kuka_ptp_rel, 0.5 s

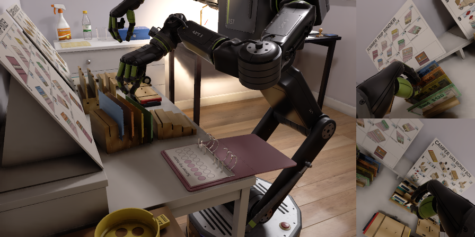R joints 110 57 -100 127 -113 79 -104, 448 -201 247, 0 0 -100, 100 -6 0, 12, tips 15 34 124, 23 60 126, 6 61 125, -10 40 66, -21 39 59. L joints 64 27 -75 114 16 -95 80, 521 67 149, 28 4 -96, -95 -10 -28, 7, tips 15 -36 124, 23 -58 125, 6 -58 125, -10 -40 66, -22 -39 59. Torso joints 383. Base. Camera 752 850 418, -40 -82 -41, -90 44 0

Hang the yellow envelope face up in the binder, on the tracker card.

R: GRIP(11.6)
L: PTP_REL {A1 -1.61, A2 0.44, A3 -1.17, A4 -0.02, A5 -3.46, A6 1.69, A7 1.33}
L: GRIP(7.0)
